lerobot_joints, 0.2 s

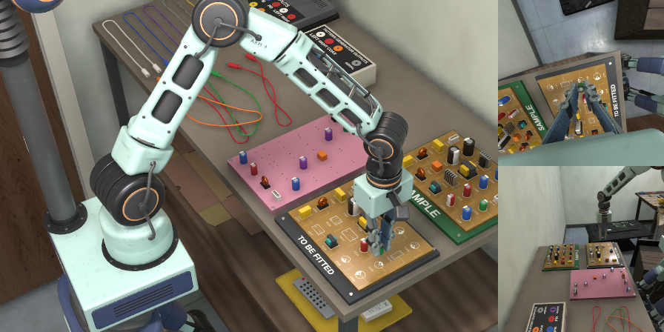R joints -7 34 -41 108 29 49 36, 453 -193 70, 0 1 -100, -100 -9 0, 15. Torso joints 363. Camera -176 -1094 1312, 28 68 -68, 89 -44 -7
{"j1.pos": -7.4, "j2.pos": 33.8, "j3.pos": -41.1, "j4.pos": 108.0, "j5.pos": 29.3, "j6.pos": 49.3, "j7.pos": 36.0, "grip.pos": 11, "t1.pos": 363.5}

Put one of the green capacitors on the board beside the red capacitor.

{"j1.pos": -6.9, "j2.pos": 35.5, "j3.pos": -39.9, "j4.pos": 108.8, "j5.pos": 30.4, "j6.pos": 46.9, "j7.pos": 35.4, "grip.pos": 7, "t1.pos": 363.5}
